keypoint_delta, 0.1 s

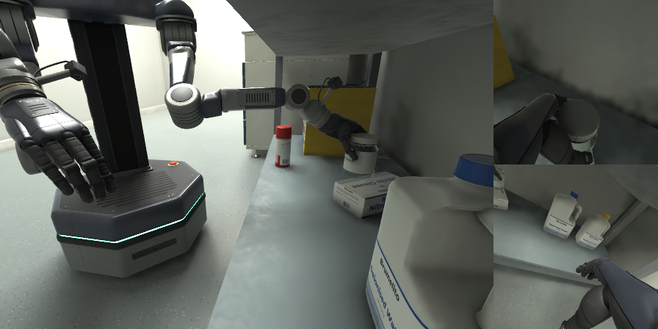R -257 154 337, 13 99 3, 84 -9 -53, 96, tips 15 -12 123, 21 106 124, 4 106 125, -13 107 122, -28 104 102. L 314 202 607, 39 73 -56, -82 -1 -58, 71, tips 16 -5 124, 21 -90 125, 4 -92 125, -13 -90 121, -27 -85 110. Camera 374, -1 36 93, 100 1 0

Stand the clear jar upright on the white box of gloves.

R500500500 L534502510525501511495500503t501470496i500517500m500510499r500504500l499497499
